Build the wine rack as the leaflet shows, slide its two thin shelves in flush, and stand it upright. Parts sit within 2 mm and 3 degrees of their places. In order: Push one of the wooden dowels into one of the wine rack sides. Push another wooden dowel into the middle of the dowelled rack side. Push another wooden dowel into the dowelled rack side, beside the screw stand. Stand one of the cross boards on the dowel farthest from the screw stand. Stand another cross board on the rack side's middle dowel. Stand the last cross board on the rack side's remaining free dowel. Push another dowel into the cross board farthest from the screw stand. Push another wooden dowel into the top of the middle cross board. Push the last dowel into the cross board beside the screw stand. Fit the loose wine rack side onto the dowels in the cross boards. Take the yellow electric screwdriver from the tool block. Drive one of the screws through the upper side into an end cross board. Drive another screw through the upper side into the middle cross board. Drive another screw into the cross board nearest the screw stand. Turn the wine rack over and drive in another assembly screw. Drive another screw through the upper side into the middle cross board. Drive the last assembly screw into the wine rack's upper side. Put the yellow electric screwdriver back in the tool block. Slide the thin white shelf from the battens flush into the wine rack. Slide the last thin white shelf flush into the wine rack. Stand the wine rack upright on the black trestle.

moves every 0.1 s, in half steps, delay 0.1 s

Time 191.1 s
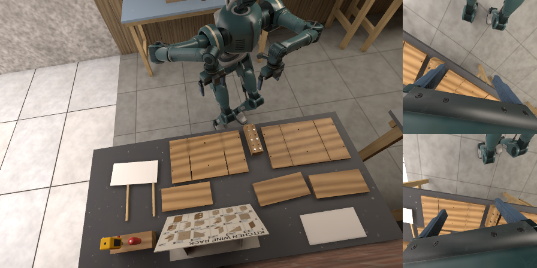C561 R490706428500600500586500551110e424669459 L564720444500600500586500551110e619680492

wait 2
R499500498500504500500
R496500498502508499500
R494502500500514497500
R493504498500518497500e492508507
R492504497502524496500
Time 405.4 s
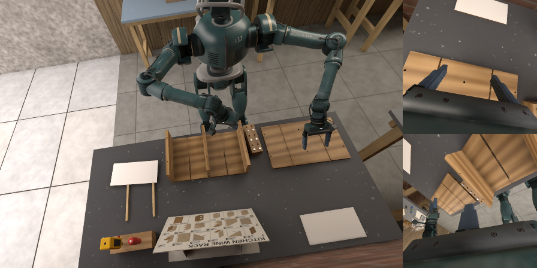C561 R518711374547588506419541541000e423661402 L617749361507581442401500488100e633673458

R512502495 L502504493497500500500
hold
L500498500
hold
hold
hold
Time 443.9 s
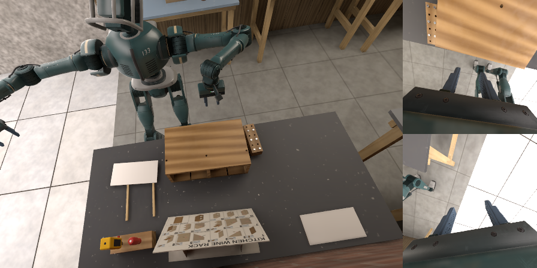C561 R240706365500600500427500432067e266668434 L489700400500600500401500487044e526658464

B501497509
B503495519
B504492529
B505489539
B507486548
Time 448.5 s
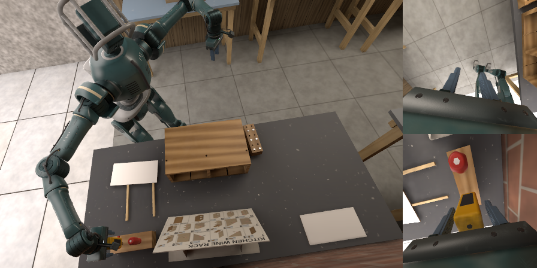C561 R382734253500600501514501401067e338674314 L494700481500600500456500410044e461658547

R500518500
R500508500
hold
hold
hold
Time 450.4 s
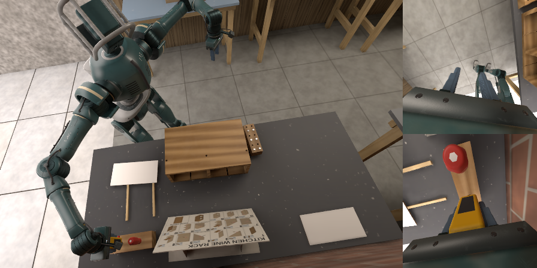C561 R381739254500600500514500401042e338675315 L494700481500600500456500410044e461658547

hold
R500500500
hold
hold
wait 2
R500482500
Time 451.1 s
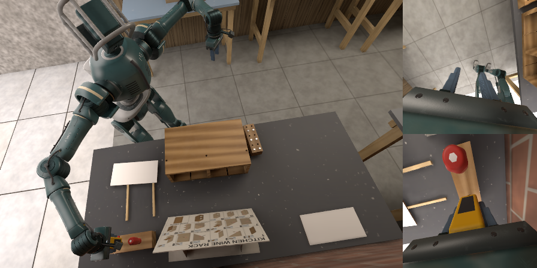C561 R382739254500600500514500401042e338675314 L494700481500600500456500410044e461658547

R500464500
R500440500
R501424502
R501416502
R504420505
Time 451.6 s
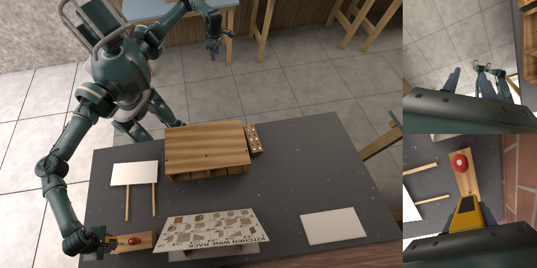C561 R382726254500600500514500401042e337673315 L494700481500600500456500410044e461658547

R514432525500502500500
R526446551500504500500
R536464577500508500500
R545476594502510499500
R550482600503510500500
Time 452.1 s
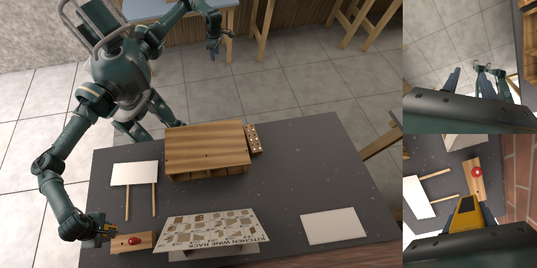C561 R387712265500600499510499400042e334672316 L494700481500600500456500410044e461658547

R550484600503510500500
R550484602503510500500
R548484604502512499500
R550482602502512499500
R550482602503510500500
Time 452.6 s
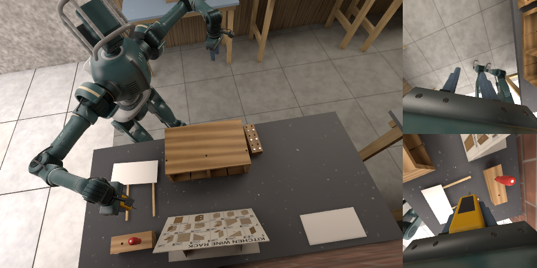C561 R398708289500600500501500400042e331673317 L494700481500600500456500410044e461658547

R551482601503510500500
R551484601503510500500e533482489 Le498500501
R550484602500510500500
R550480602500510500500
R550482602503512500500
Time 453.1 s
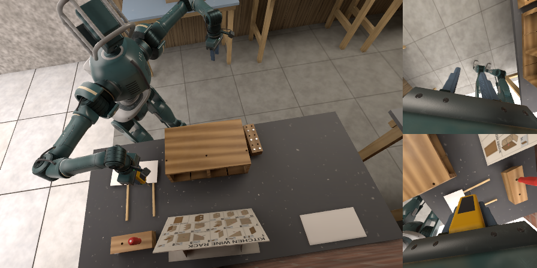C561 R411704315500600499492499400042e338669315 L494699481500600500456500410044e461658547

R551482601503512500500
R550482602500510500500e571468493
R550482602500510500500e578462498
R549482601502510499500e583464504
R550482600503510500500e587464509
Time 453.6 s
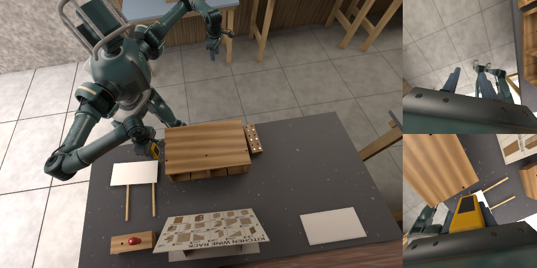C561 R424699344500600499481499402042e355662313 L494699481500600500456500410044e461658547

R550482600500512500500e594462516
R550480600500512500500e596460525
R549480601502510499500e596462533
R549482601502510499500e595464542
R549482601500512500500e593464549
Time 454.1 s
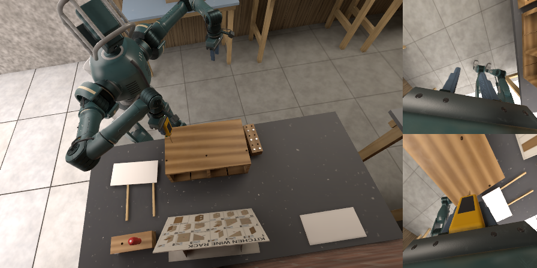C561 R436696367500600500473500404042e380652318 L494700481500600500456500410044e461658547

R549482598500512500500e590464557
R550482600502510499500e585468564
R550482600502510499500e579470569
R547482599500510500500e574472576
R547482599500510500500e570474583
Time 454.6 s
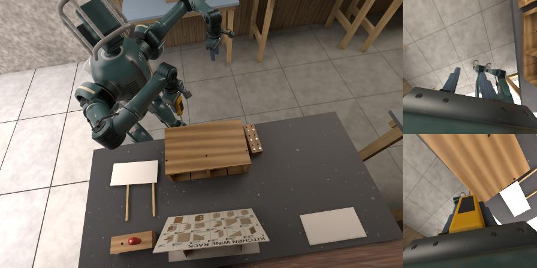C561 R450691396500600500463500407042e403644333 L494700481500600500456500410044e461658547

R547486599500508500500e564480585
R550486600500508497500
R550490600
R548492597502502499500
R540494582
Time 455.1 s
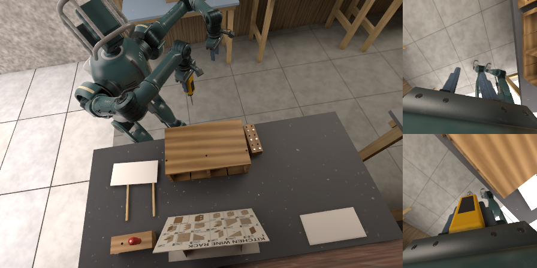C561 R462689422499600500457499410042e420639356 L494700481500600500456500410044e461658547

R531496560
R516498531
R505498509
hold
hold
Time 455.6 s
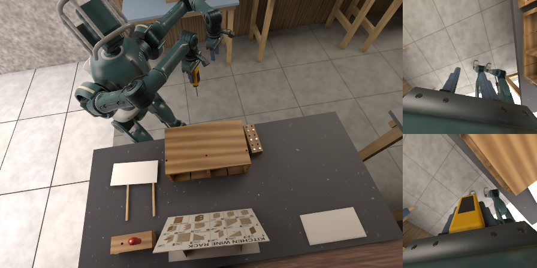C561 R467688433500600500457500410042e425639370 L494700481500600500456500410044e461658547

hold
hold
B500501499
B501502497
B503505494
B504508491
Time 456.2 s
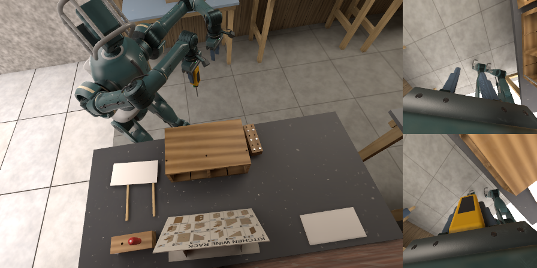C561 R467688433500600500457500410042e425639370 L495699480500600500456500410044e462658547

B505511488
R501498502 B507514485
B508516482
B510519480
B511521477
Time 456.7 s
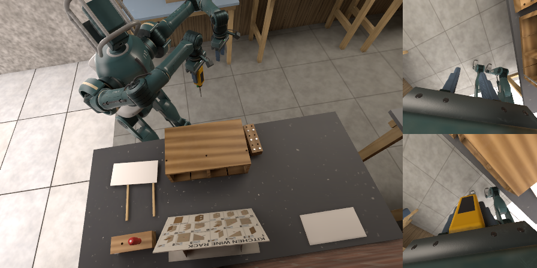C561 R473688432500600501452500412042e427639371 L503700478500600500451500413044e472658547

B512523474
B513525471
B514527469
B516530467
B517532464
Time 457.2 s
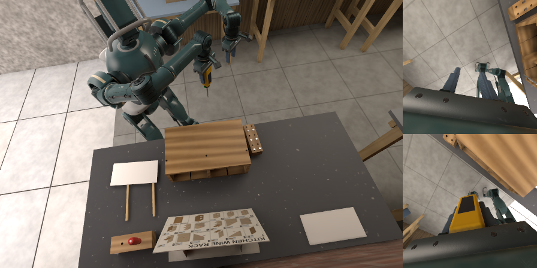C561 R482688431500600501443500418042e431639374 L517699474500600500443500418044e492658545

B518533463
B518534461
B519536459
B520537457
B521538457
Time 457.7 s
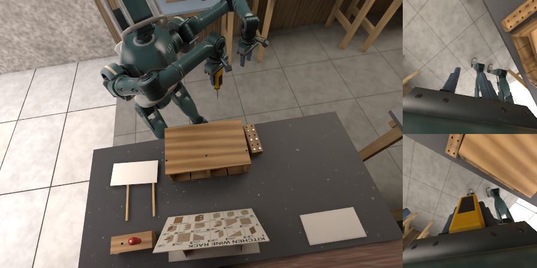C561 R496688427500600501432500426042e437639378 L536699464500600500432500427044e521658538

B521539456
B521540455
B522541454
B522541454
B522541453
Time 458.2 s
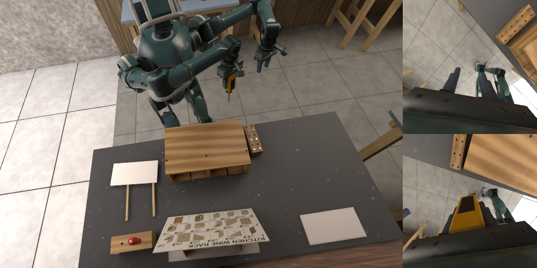C561 R511688420500600501421500438042e444639382 L556699451500600500421500439044e553658526

B522541453
B522541454
B522540455
B522540455
B521539455
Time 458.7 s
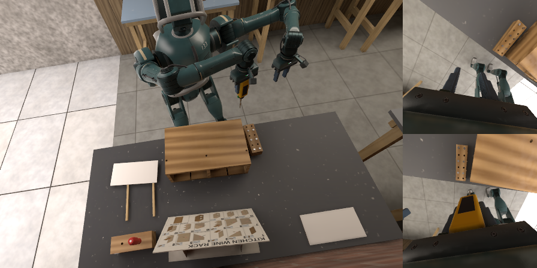C561 R523688412500600501413500451042e453639384 L573700435500600500413500452044e584658508

B521538456
B520537458
B519536460
B518534461
B517532463
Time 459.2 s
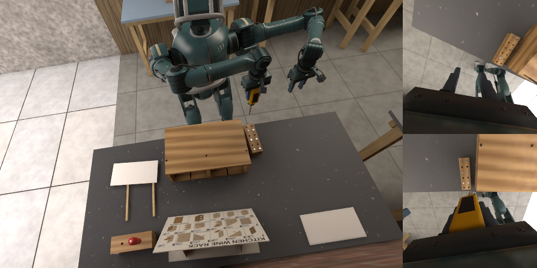C561 R536688400500600501406500466042e461639385 L589700414500600500406500467044e610658487

B517531465
B516530467
B514528469
B513525472
B512523474
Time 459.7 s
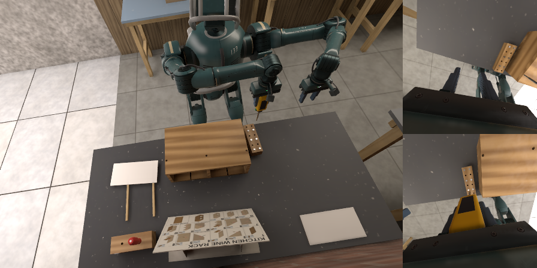C561 R543688390500600501402500478042e467639384 L598700398500600500402500479044e628658467

B511520477
B509518479
B508516482
B506514485
B505510489
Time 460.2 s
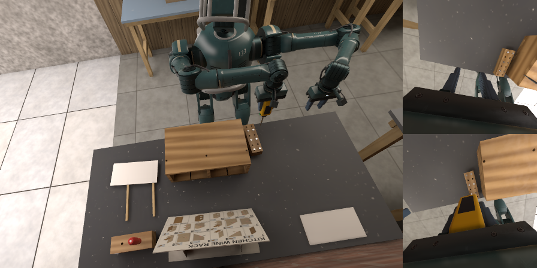C561 R547688384500600501401500485042e471639384 L602700388500600500401500486044e638658453

B504507492
B503505495
hold
hold
hold
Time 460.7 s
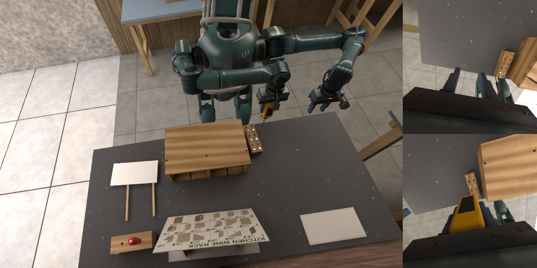C561 R548688382500600501401500488042e473639383 L603700384500600500401500489044e642658448

hold
hold
hold
R500544506
R499588511500498500500
R499614514
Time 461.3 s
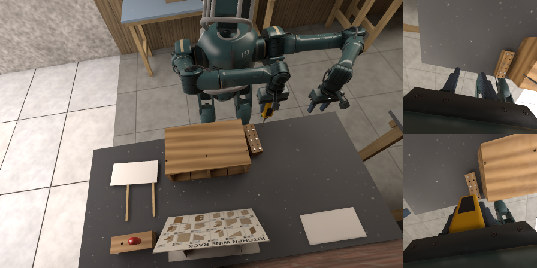C561 R548691382500600500401500488042e472640383 L603699385500600500401500489044e641658448

R499610514
R500610516500498500500
R499602514
R499564508
R500522503
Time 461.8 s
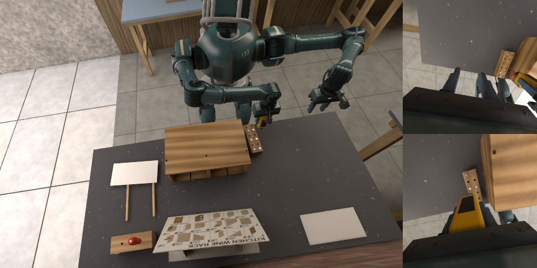C561 R548720386500600501401500486042e474653378 L603700385500600500401500489044e642658448

hold
hold
hold
R499510496
R498520494
